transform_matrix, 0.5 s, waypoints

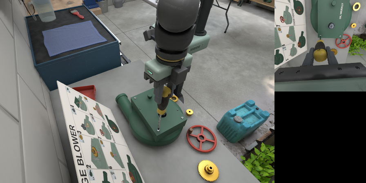R 501 542 293, 4 5 -100, -99 -9 -5, 32. Camera 704 757 629, -32 -59 -74, -87 50 -2
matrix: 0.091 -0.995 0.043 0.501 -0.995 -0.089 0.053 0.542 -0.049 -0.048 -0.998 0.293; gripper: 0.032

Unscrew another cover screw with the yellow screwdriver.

matrix: 0.201 -0.979 0.039 0.501 -0.978 -0.199 0.054 0.543 -0.045 -0.049 -0.998 0.287; gripper: 0.022
